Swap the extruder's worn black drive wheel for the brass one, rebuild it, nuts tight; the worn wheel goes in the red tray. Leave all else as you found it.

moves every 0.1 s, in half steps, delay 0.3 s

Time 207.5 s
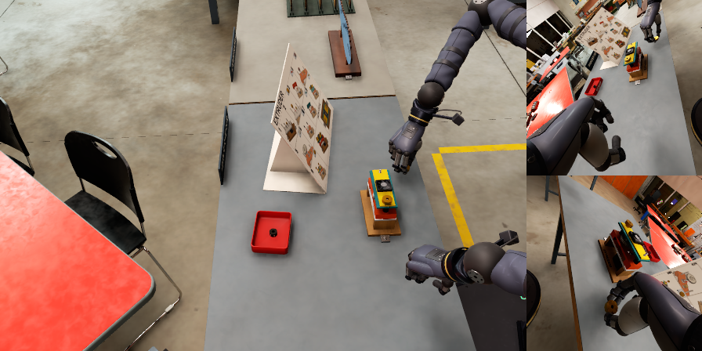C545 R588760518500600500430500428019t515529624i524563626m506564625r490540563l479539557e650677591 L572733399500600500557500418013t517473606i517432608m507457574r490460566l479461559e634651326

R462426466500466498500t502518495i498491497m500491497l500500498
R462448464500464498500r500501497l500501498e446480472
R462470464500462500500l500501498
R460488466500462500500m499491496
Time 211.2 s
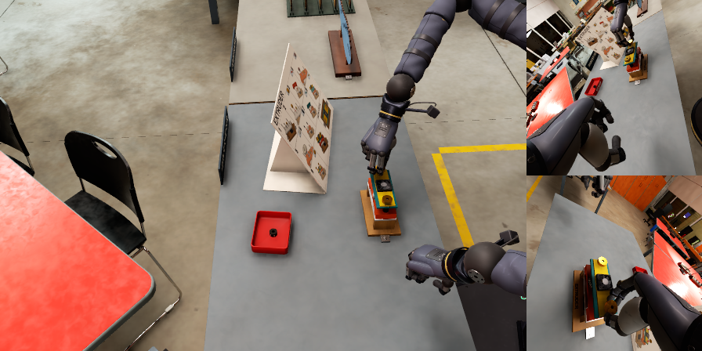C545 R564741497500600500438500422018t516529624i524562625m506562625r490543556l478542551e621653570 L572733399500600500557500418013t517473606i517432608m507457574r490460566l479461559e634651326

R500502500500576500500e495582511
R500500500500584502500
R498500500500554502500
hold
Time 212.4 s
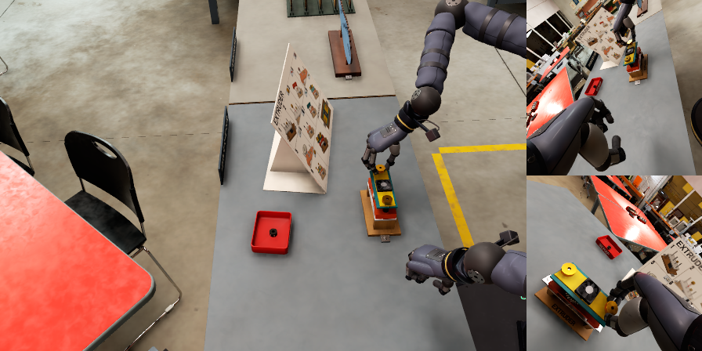C545 R564741496500600500401500484018t514527624i524560625m506561625r490543556l478542551e619668572 L572733399500600500557500418013t517473606i517432608m507457574r490460566l479461559e634651326

R473502489500500500500t500504499i500506500m500506500e486494483
R472500505t499500499i500509500m500508500r500498502l500499501
R474498519t498499499m500506500r500498506l501498505
R481500528i500505500r500500505l500499504
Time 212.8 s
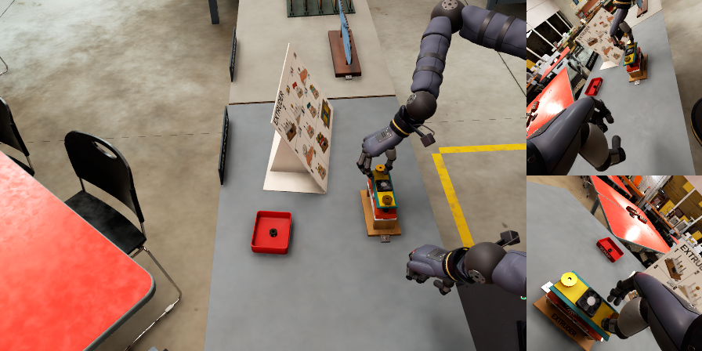C545 R560741492500600500401500485028t516520625i524562626m506564625r490543556l478542551e615669567 L572733399500600500557500418013t517473606i517432608m507457574r490460566l479461559e634651326

R490502535t494499500r500500503l500499503
R506502538t491496500r500500502l500500502
R520504534t490493501r500500502
R527506521t491489501r500500502l501500502
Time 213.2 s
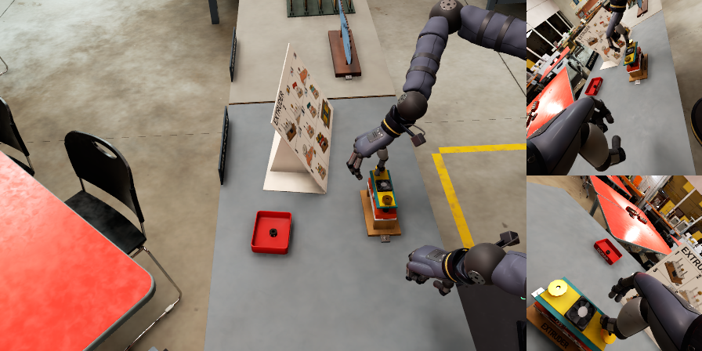C545 R555741493500600500401500485033t521523624i524571626m506572625r490541561l478540555e614668567 L572733398500600500557500418013t517473606i517432608m507457574r490460566l479461559e634651326

R529506505t495486502r500500502
R522502485t499488501r500500502l500500502
R513500474t502493501r500500502l500500502
R505500469t504497501
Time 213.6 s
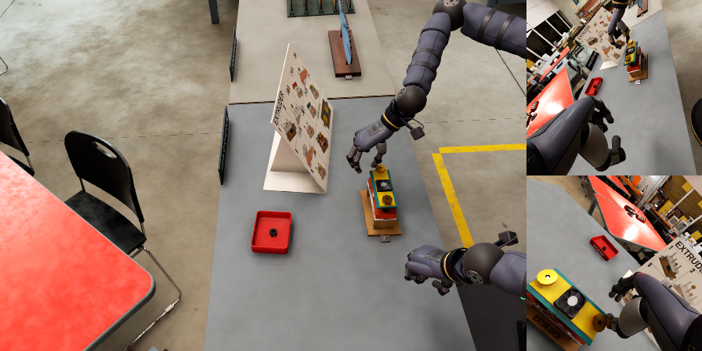C545 R556741499500600500401500485031t511526623i524572626m506572625r490541563l478540557e618668571 L572733399500600500557500418013t517473606i517432608m507457574r490460566l479461559e634651326

R498500468t507501501r500499501e479494478 L500500498
R491500475t509506501e482494480
R482500486t508510500
R476500499t506512499
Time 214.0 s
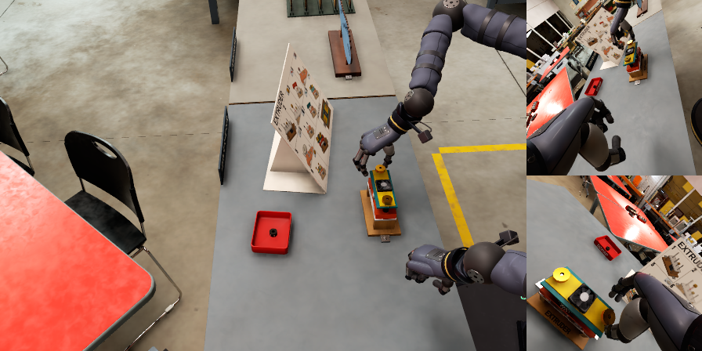C545 R560741495500600500401500485046t506511624i524572626m506572625r490541565l478539559e617669570 L572733399500600500557500418013t517473606i517432608m507457574r490460566l479461559e634651326

R471500513t503513499
R477500527t500512499 L498500504
R488500536t497509499
R504502538t493505499
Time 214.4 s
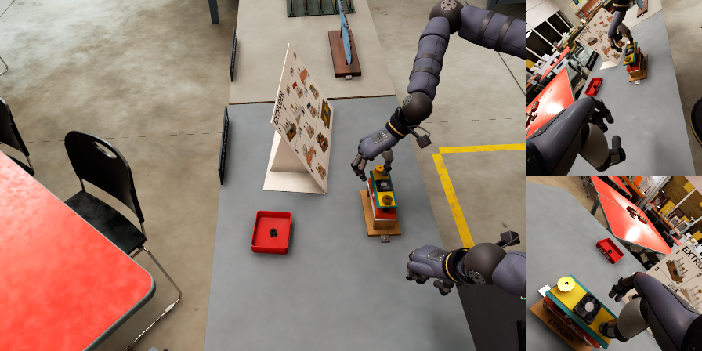C545 R557741492500600500401500484044t518513625i524572626m506572625r490540566l478539559e614668566 L572733398500600500557500418013t517473606i517432608m507457574r490460566l479461559e634651326

R518504532t491499500
R524504519t491494501
R527504505t493489502
R523504487t497486502
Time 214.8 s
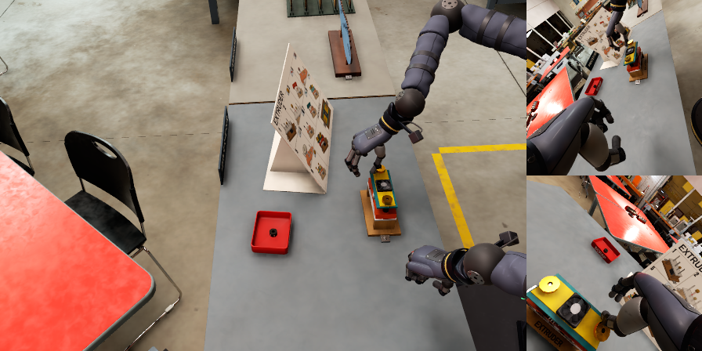C545 R554741497500600500401500485027t521530623i524572626m506572625r490540566l478539559e616668569 L572733399500600500557500418013t517473606i517432608m507457574r490460566l479461559e634651326

R517502474t500484502
R510502467t505485502e482498480
R506502463t511488503 L502500496
R496500466t516496502
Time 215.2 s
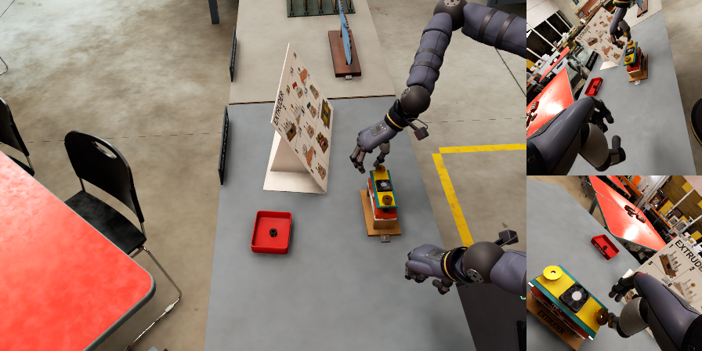C545 R558741499500600500401500485028t508529622i524572626m506572625r490540566l478539559e619669571 L572733399500600500557500418013t517473606i517432608m507457574r490460566l479461559e634651326

R483498478t515505501
R474500499t509509500
R474502515t500508500
R483500526t496507500
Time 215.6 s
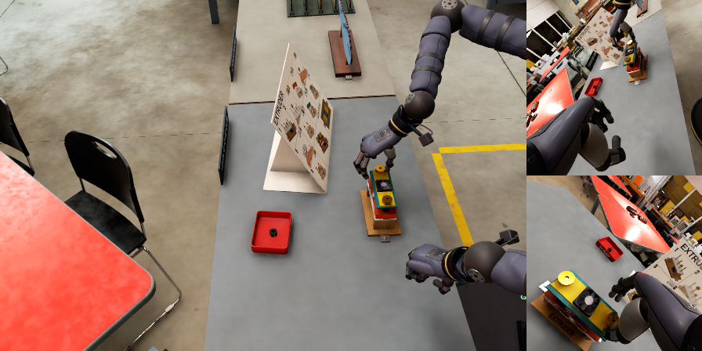C545 R560742493500600500401500484048t512508625i524572626m506572625r490540566l478539559e615669568 L572733399500600500557500418013t517473606i517432608m507457574r490460566l479461559e634651326

R492500533t493507500
R506500536t490504499
R518502534t487499500
R527506521t488493500e518496520
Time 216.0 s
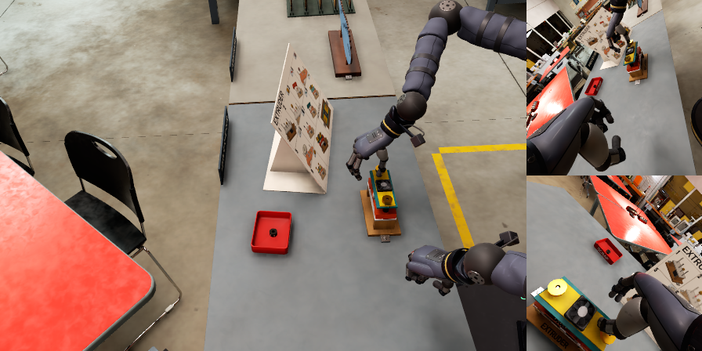C545 R555742493500600500401500484038t524519625i524572626m506572625r490540566l478539559e614669567 L572733398500600500557500418013t517473606i517432608m507457574r490460566l479461559e634651326

R527506507t491489501e509498509 L502498504
R523502487t496487501e498502496
R515500474t501489501e488502487
R506498467t504494501e484502484
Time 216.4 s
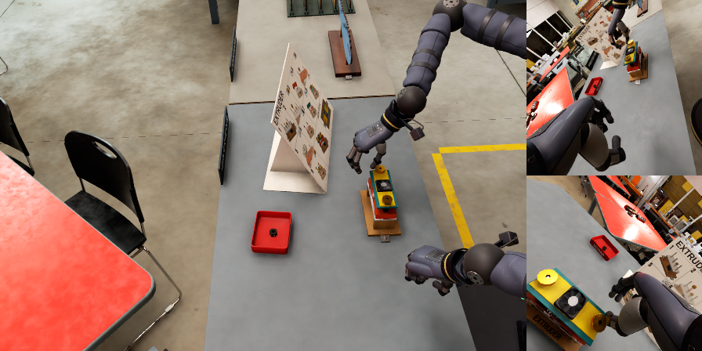C545 R556741499500600500401500485026t512531623i524572626m506572625r490540566l478539559e618668571 L572733399500600500557500418013t517473606i517432608m507457574r490460566l479461559e634651326

R500500466t508497501e479500478 L500500498
R493500471t512504501
R482498482t512509501
R473500497t509513500
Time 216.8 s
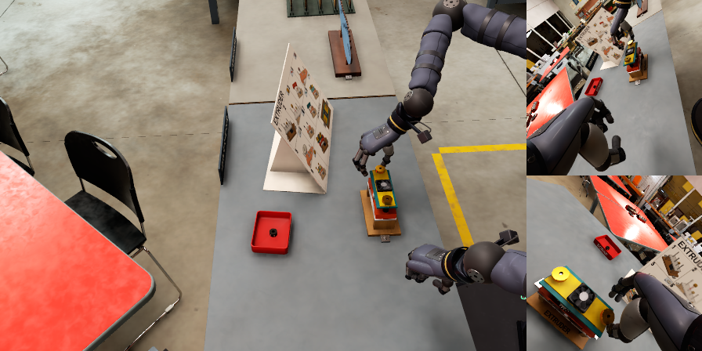C545 R560742496500600500401500485043t504514623i524572626m506572625r490540566l478539559e617669570 L572733399500600500557500418013t517473606i517432608m507457574r490460566l479461559e634651326

R471500511t505513500
R479500527t501513499
R490500535t497509499
R506500536t494505499
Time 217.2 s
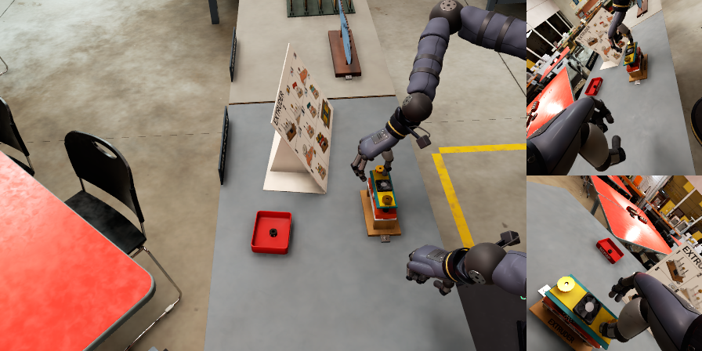C545 R557742492500600500401500485044t518513625i524572626m506572625r490540566l478539559e614669566 L572733398500600500557500418013t517473606i517432608m507457574r490460566l479461559e634651326

R517502530t492500500 L500500502
R524504517t492494501
R525504505t493489502
R523504489t495485502
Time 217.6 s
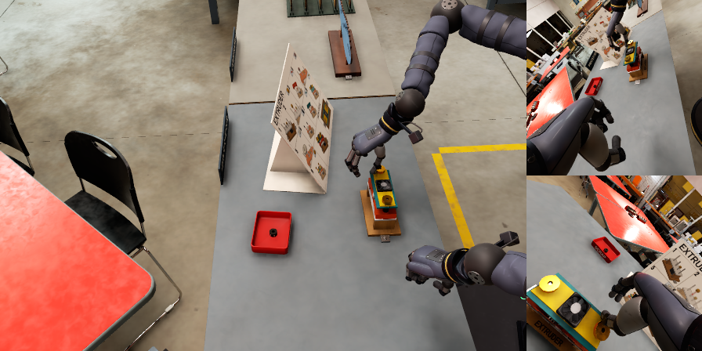C545 R555741497500600500401500485026t522531623i524572626m506572625r490540566l478539559e616669569 L572733398500600500557500418013t517473606i517432608m507457574r490460566l479461559e634651326

R519504476t499483503
R514504466t502482503e482498480
R510504463t509482503
R502502464t514484503
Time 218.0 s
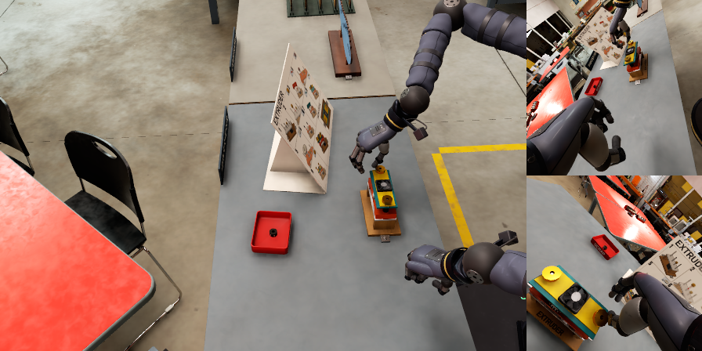C545 R558741499500600500401500485024t510532622i524572626m506572625r490540566l478539559e619669571 L572733399500600500557500418013t517473606i517432608m507457574r490460566l479461559e634651326

R494502468t520491503
R480498484t523504502 L501500494
R471500507t515511501
R477502525t508511500
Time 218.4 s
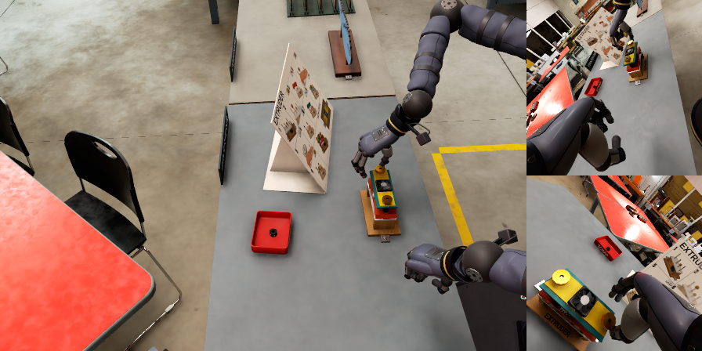C545 R559742494500600500401501484048t500509623i524572626m506572625r490540566l478539559e616669568 L572733399500600500557500418013t517473606i517432608m507457574r490460566l479461559e634651326

R492502535t502511499 L499500506
R508500535t498509499
R518500532t493505500
R523502522t489498501
